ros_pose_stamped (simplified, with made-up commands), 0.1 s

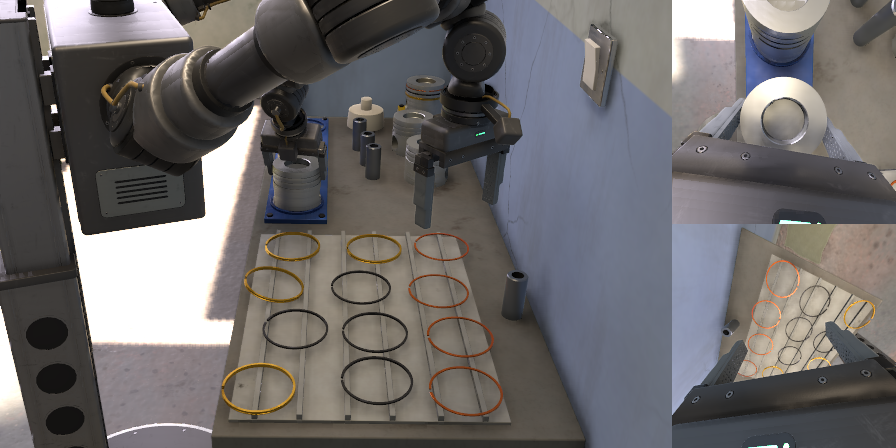R 418 -402 272, 0 0 -100, -97 -26 0, 110. L 389 178 78, 23 36 -91, 85 -53 0, 99. Base. Camera -39 -1139 700, 32 82 -47, 93 -36 2
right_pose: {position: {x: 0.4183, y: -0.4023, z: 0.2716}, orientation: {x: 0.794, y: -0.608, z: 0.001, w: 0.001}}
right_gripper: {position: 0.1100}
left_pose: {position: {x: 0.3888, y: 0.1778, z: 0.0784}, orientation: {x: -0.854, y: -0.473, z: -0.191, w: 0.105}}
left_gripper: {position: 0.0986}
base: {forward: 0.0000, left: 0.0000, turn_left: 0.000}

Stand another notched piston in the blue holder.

right_pose: {position: {x: 0.4181, y: -0.4022, z: 0.2716}, orientation: {x: 0.794, y: -0.608, z: 0.001, w: 0.001}}
left_pose: {position: {x: 0.3887, y: 0.1773, z: 0.0784}, orientation: {x: -0.854, y: -0.473, z: -0.191, w: 0.105}}
left_gripper: {position: 0.0826}
base: {forward: -0.0001, left: 0.0000, turn_left: -0.001}
